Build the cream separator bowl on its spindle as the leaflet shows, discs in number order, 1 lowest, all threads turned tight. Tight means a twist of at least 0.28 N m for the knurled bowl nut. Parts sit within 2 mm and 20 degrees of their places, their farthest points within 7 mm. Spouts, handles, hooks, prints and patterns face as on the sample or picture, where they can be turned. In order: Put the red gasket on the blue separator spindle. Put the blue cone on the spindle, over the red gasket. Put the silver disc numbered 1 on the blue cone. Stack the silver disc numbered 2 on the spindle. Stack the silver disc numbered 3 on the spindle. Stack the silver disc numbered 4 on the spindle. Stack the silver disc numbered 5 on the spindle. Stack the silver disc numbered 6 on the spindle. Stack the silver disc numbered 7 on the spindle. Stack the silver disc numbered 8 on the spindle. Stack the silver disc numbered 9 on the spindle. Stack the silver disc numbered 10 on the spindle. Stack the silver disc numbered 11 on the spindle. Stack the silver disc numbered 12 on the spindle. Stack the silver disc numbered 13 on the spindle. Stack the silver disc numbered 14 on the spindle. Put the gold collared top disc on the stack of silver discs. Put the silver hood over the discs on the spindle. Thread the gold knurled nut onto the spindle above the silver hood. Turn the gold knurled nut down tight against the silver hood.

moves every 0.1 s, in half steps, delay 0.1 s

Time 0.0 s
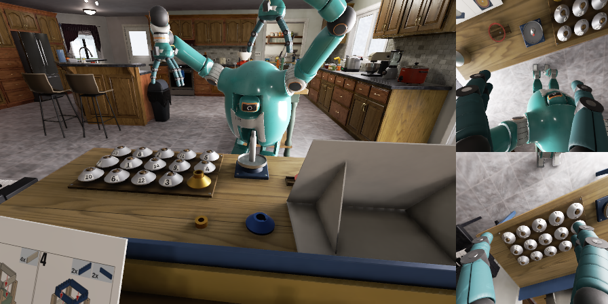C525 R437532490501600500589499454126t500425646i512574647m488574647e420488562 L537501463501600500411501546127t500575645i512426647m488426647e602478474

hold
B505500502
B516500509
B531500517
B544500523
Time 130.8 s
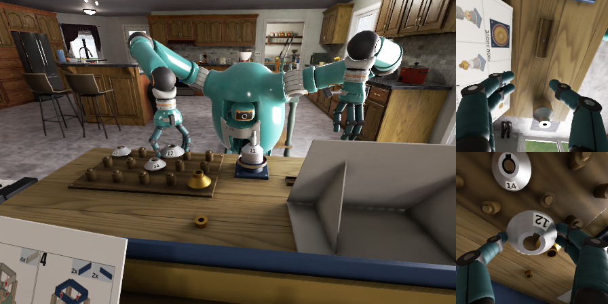C525 R460578422502600500584498555077t500452646i512545647m488546647e420496482 L588559406500600500502500600057t500537646i512463647m488463647e641511458

R601462526501508498500
R603462525500508500500e555462488
R601464526500508500500e559462490
R603462527501508498500e560466491
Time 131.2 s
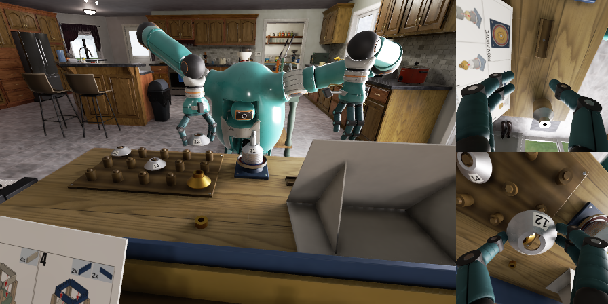C525 R482570428502600500587498550077t500452646i512545647m488546647e431488479 L588559406500600500502500600057t500537646i512463647m488463647e641510458

R601466526501508498500
R603464525498508499500
R604470526498506499500
R604478526500506500500
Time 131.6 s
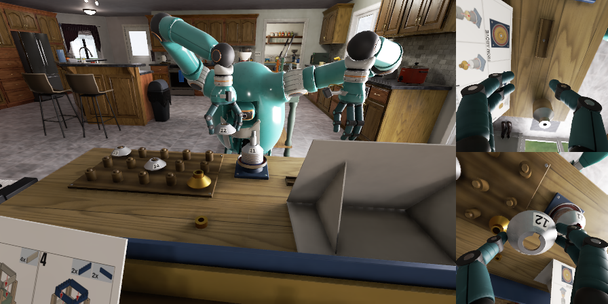C525 R505563434503600500589498545077t500452646i512545647m488546647e446482477 L588559406500600500502500600057t500537646i512463647m488463647e641510458

R603488527500508500500
R597498525500508500500
R568518517
R534538509500502497500
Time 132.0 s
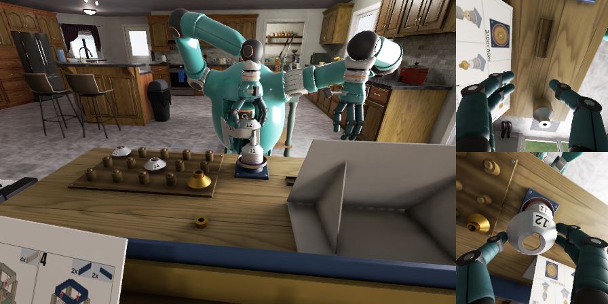C525 R525563440502600500592498540077t500452646i512545647m488546647e462481475 L588559406500600500502500600057t500537646i512463647m488463647e641510458

R512548501
R501546498
R500528500
hold
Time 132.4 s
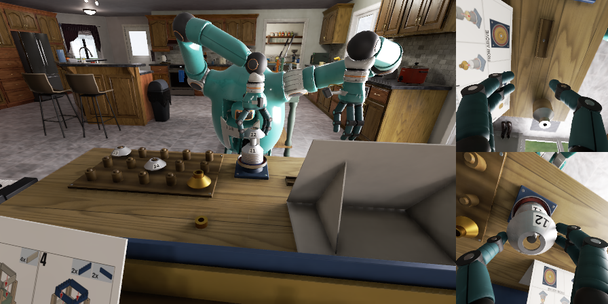C525 R526572440503600500592497540077t500452646i512545647m488546647e463484473 L588559406500600500503500600057t500537646i512463647m488463647e641510458

hold
hold
R498514499499500504500
R497530500500498510500
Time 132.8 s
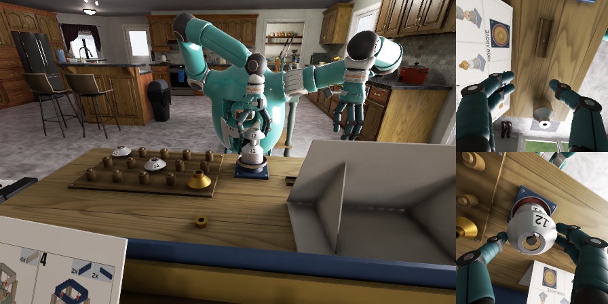C525 R526573440502600500592498540077t500452646i512545647m488546647e464485472 L588559406500600500502500600057t500537646i512463647m488463647e641510458

R500534500
R500530500
R500528500
R499528502t500507500i500494500m500494500
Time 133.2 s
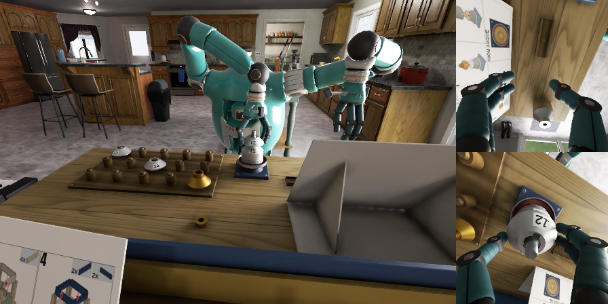C525 R526580440499600500591501540077t500452646i512545647m488546647e467487470 L588559406500600500502500600057t500537646i512463647m488463647e641510458

R500528500t500502500i500498500m500498500
R500524500t500499500i500501500m500501500
R500514500t500498500i500502500m500502500
Rt500497500i500504500m500504500
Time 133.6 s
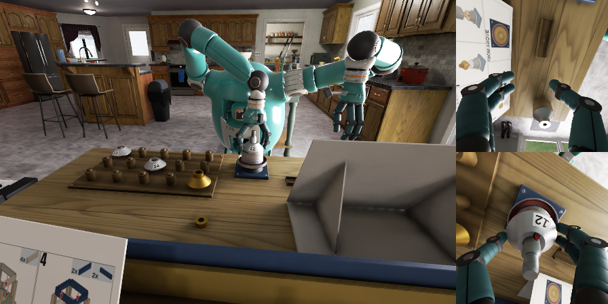C525 R526585440499600500592501540080t500450646i512546647m488547647e468489469 L588559406500600500502500600057t500537646i512463647m488463647e641510458

Rt500496500i500504500m500504500
Rt500497500i500504500
Rt500499500i500503500
R498496503t500498500i500504500m500503500
R491480518m500503500e493478515
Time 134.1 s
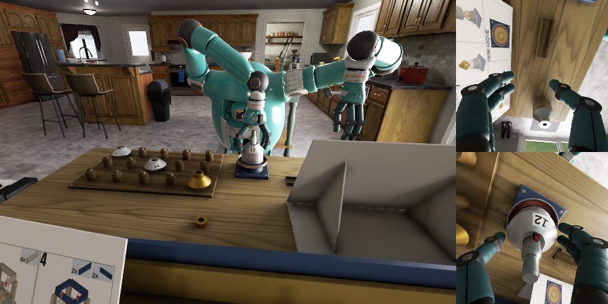C525 R526585440499600500591501540087t500447646i512551647m488551647e468489469 L588559406500600500502500600057t500537646i512463647m488463647e641510458

R484462536
R474452556
R460454568e444460535
R431474553501498498500e416482526
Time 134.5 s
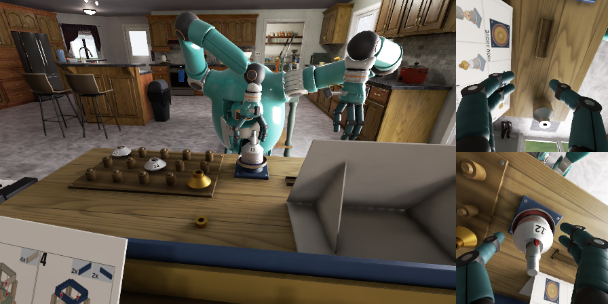C525 R521576450499600499591501540091t500445646i512553647m488553647e460480476 L588559406500600500502500600057t500537646i512463647m488463647e641510458

R404496532503496500500e402494525
R391508519503494500500e399502528
R389512515502494501500
R389514512502494501500
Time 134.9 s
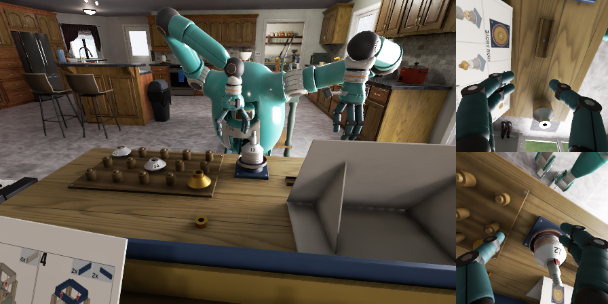C525 R501575456500600500590500544091t500445646i512553647m488553647e438480483 L588559405500600500502500600057t500537646i512463647m488463647e641510458

R390514513501494498500e394530541
R389512512500494500500e388540549
R389512512502494501500
R389512512502496501500
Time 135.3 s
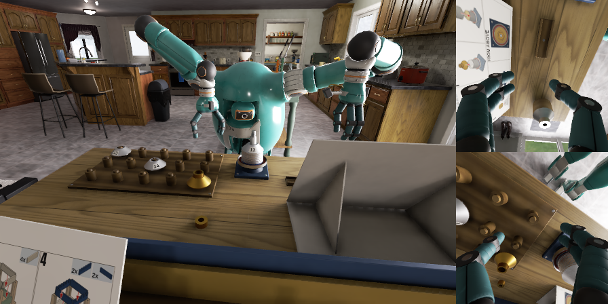C525 R476578459500600500588500548091t500445646i512553647m488553647e415487494 L588559406500600500502500600057t500537646i512463647m488463647e641510458

R390512513500496500500
R390512513500494500500
R390514510502494501500e441532578
R390514510502494501500e451536576
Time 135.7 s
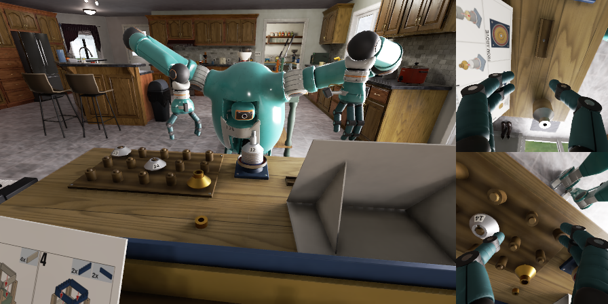C525 R452581461501600500586499551091t500445646i512553647m488553647e399495511 L588559406500600500502500600057t500537646i512463647m488463647e641510458

R390512510500494500500e451550579
R390512510500494500500e459550575
R390512510500494500500
R392512512500494500500
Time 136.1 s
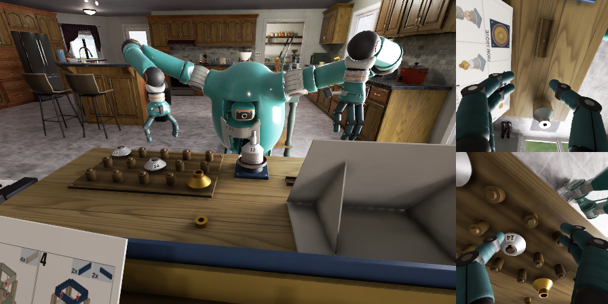C525 R427584463502600500584499555091t500445646i512553647m488553647e390506528 L588559406500600500502500600057t500537646i512463647m488463647e641510458

R392512512502494501500
R390512510502494501500
R390514510500494500500
R392520512500494500500
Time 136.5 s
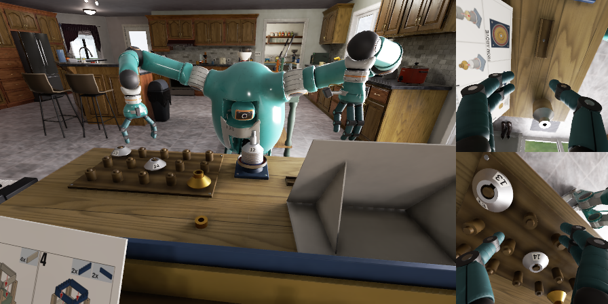C525 R403586466502600500581498558091t500445646i512553647m488553647e388511538 L588559406500600500502500600057t500537646i512463647m488463647e641510458

R400528511500494500500
R428548507499494502500
R459566504499496502500
R484562500
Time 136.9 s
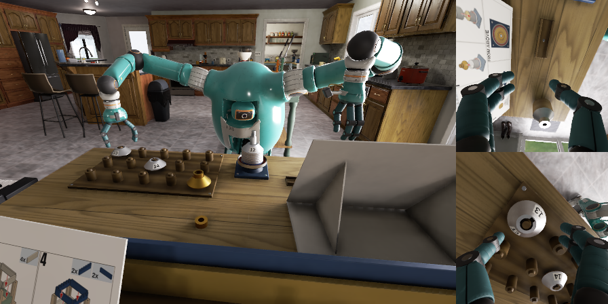C525 R384595468503600500579498562091t500445646i512553647m488553647e387514538 L588559406500600500502500600057t500537646i512463647m488463647e641510458

R497546500502498501500
R502526501
hold
hold
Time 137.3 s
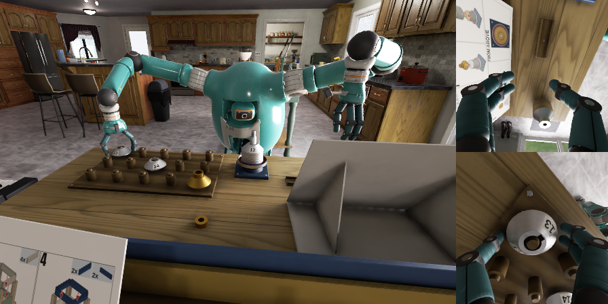C525 R383603468502600501578497563091t500445646i512553647m488553647e387515536 L588559406500600500502500600057t500537646i512463647m488463647e641510458

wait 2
R500498500
R500496500t500506500i500496500m500497500
Rt500507500m500496500
Ri500496500
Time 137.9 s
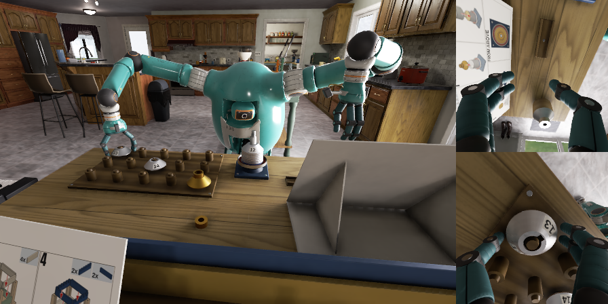C525 R383603468502600501578498563087t500448646i512552647m488552647e387515536 L588559406500600500502500600057t500537646i512463647m488463647e641510458

Rt500502500i500495500m500496500
Rm500496500
Rt500501500i500495500m500496500
Rt500497500i500501500m500496500
